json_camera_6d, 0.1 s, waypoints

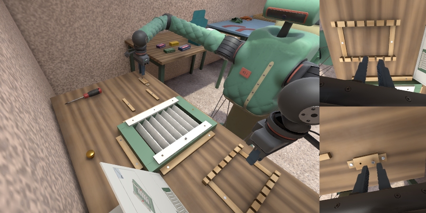R -117 -222 946, -3 74 67, -62 -54 57, 19. L 270 146 408, -3 74 67, -92 24 -31, 22. Camera 532, 3 -75 -67
{"right": {"position": [-0.117, -0.222, 0.946], "rotation": [-0.786, 0.396, -0.474, -0.617, -0.538, 0.574], "gripper": 0.019}, "left": {"position": [0.270, 0.146, 0.408], "rotation": [0.395, 0.622, -0.676, -0.918, 0.244, -0.312], "gripper": 0.022}}

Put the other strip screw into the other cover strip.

{"right": {"position": [-0.117, -0.215, 0.953], "rotation": [-0.786, 0.396, -0.475, -0.618, -0.538, 0.574], "gripper": 0.019}, "left": {"position": [0.270, 0.146, 0.408], "rotation": [0.390, 0.624, -0.677, -0.921, 0.241, -0.307], "gripper": 0.022}}
